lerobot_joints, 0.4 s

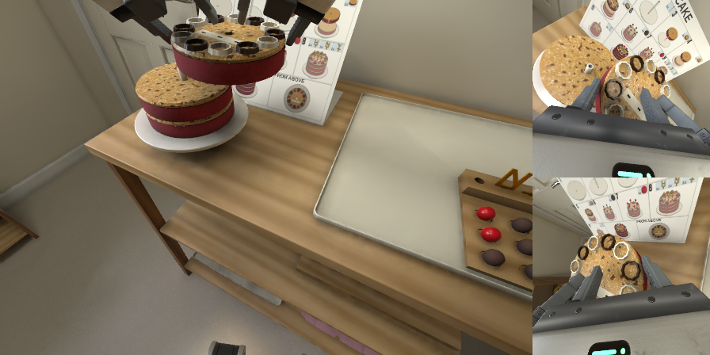R joints 123 15 -102 91 -95 58 88, 534 53 241, 63 31 -71, 6 -93 -36, 70. L joints 124 53 -101 111 -96 64 76, 523 177 242, 68 -20 -71, 10 -93 36, 70. Torso joints 343. Base. Camera 119 9 354, 66 8 -74, 11 -99 0
{"right_j1.pos": 123.4, "right_j2.pos": 15.1, "right_j3.pos": -102.3, "right_j4.pos": 91.5, "right_j5.pos": -94.5, "right_j6.pos": 58.0, "right_j7.pos": 87.8, "right_grip.pos": 64, "left_j1.pos": 123.9, "left_j2.pos": 53.2, "left_j3.pos": -101.3, "left_j4.pos": 110.8, "left_j5.pos": -96.2, "left_j6.pos": 64.5, "left_j7.pos": 76.1, "left_grip.pos": 64, "t1.pos": 343.0, "forward.pos": 0.0, "left.pos": 0.0, "turn_left.pos": 0.0}

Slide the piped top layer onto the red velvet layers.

{"right_j1.pos": 121.3, "right_j2.pos": 1.4, "right_j3.pos": -101.1, "right_j4.pos": 75.3, "right_j5.pos": -93.2, "right_j6.pos": 58.3, "right_j7.pos": 86.3, "right_grip.pos": 62, "left_j1.pos": 121.3, "left_j2.pos": 59.9, "left_j3.pos": -99.5, "left_j4.pos": 103.8, "left_j5.pos": -90.7, "left_j6.pos": 61.8, "left_j7.pos": 59.6, "left_grip.pos": 62, "t1.pos": 343.1, "forward.pos": 0.0, "left.pos": 0.0, "turn_left.pos": 0.0}
